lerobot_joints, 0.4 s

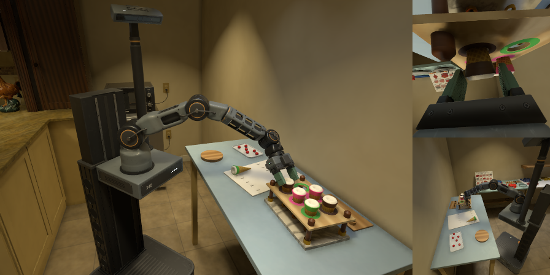R joints -30 60 60 -56 48 -86, 698 230 1003, 63 -35 -69, 49 87 1, 61. Torso joints 580. Base. Camera 862 -665 1522, -50 79 -37, 84 54 1
{"j1.pos": -29.7, "j2.pos": 59.8, "j3.pos": 60.3, "j4.pos": -56.2, "j5.pos": 48.0, "j6.pos": -85.6, "grip.pos": 65, "t1.pos": 580.3, "forward.pos": 0.0, "left.pos": 0.0, "turn_left.pos": 0.0}

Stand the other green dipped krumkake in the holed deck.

{"j1.pos": -30.7, "j2.pos": 54.8, "j3.pos": 59.9, "j4.pos": -44.4, "j5.pos": 56.6, "j6.pos": -90.2, "grip.pos": 70, "t1.pos": 580.3, "forward.pos": -0.3, "left.pos": 0.0, "turn_left.pos": 0.0}
